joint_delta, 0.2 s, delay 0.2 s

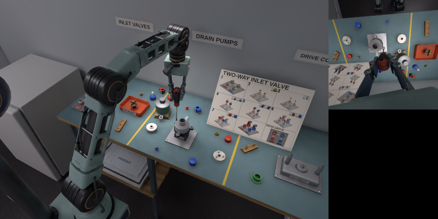R joints 10 24 0 68 0 88 -22, 550 -97 250, 0 -1 -100, -19 98 -1, 31. Torso joints 296. Base. Camera -159 -410 868, 65 35 -68, 46 -89 -2

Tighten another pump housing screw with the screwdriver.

R480505471502512498662469 B500500500
